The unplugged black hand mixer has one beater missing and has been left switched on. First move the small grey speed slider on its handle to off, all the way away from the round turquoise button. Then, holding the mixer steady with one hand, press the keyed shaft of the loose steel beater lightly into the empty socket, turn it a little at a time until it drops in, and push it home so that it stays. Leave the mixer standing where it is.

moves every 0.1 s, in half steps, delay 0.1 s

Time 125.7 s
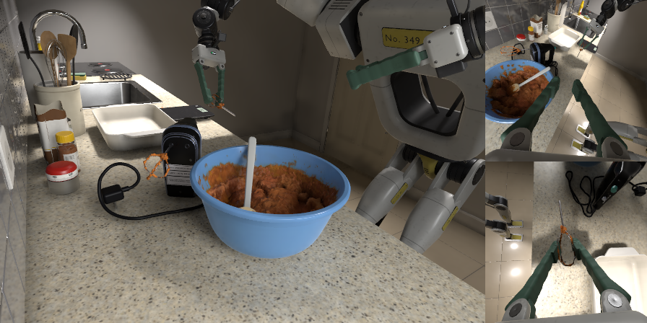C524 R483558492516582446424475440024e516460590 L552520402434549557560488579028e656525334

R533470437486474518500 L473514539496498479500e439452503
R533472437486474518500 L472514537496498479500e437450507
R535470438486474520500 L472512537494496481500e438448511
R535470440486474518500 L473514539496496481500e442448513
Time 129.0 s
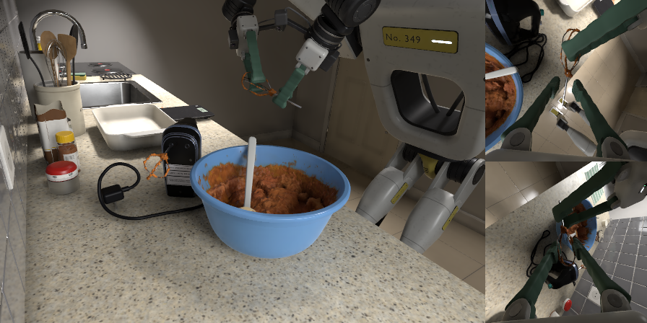C524 R511534442521567429504427432024e513449566 L525540439467582547541467585028e606487355

hold
hold
hold
hold
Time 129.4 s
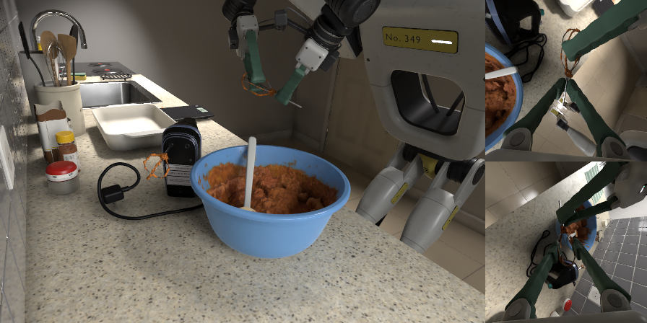C524 R511534442521567429504427432024e513449566 L525540439467582547541467585003e606487355

hold
hold
L502498500500500500500
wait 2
L500500500
R498500500500500502524
hold
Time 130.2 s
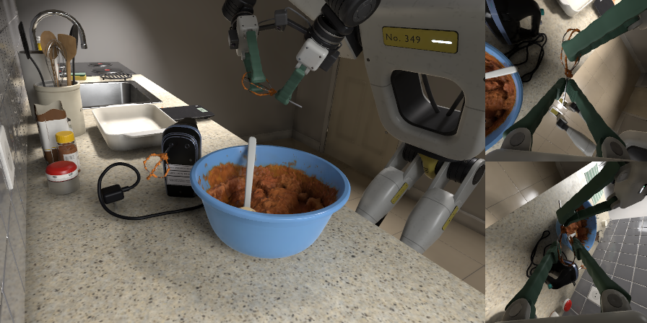C524 R511534442521567429504427432024e513449566 L525540439467582547541467585002e606487355

R500500500
hold
hold
hold
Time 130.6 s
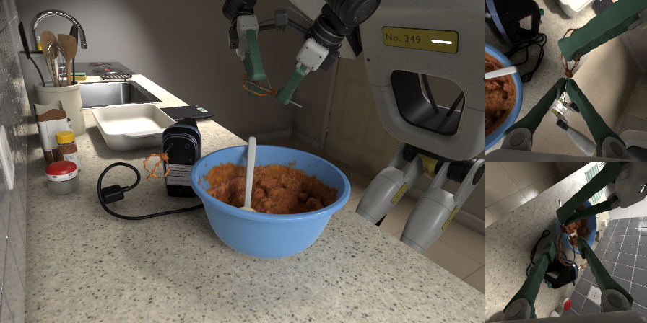C524 R511534442520567429505427432048e514449566 L526540439467582547541467585002e606487355

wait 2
R499494506
R496482520e507500525
R488468537500504498500e513498544
R480458550501506494500e520494557
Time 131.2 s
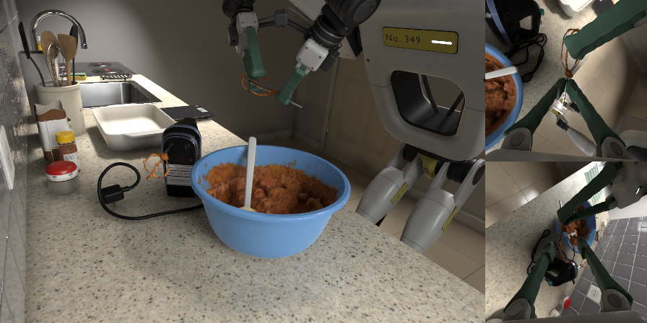C524 R510530446520567429504427432048e515449571 L525540438467582547541467585002e606487355

R478464550503512490500e518496554 L498496496500496500500
R477486540504518486500e511506542 L494498485502490498500
R477502526504522482500e503510527 L489496473506480499500
R478512518506522483500e500510518 L486494460506472497500
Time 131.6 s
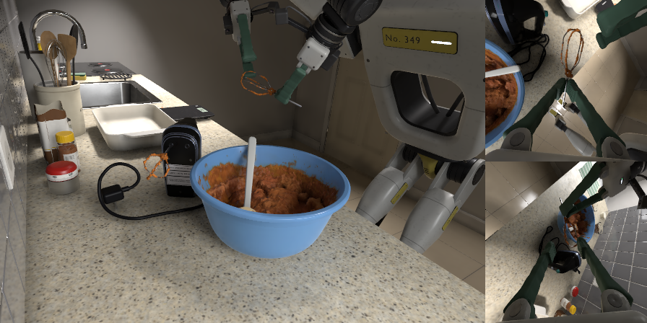C524 R506526454518567428491428431048e518449579 L525539437465581546536466587002e606487354

R478510514504522482500 L483490454508468497500
R480512516504524482500 L483490454508466497500
R480514516504524482500 L483490456506466497500
R480514514504524482500 L481492454506466497500
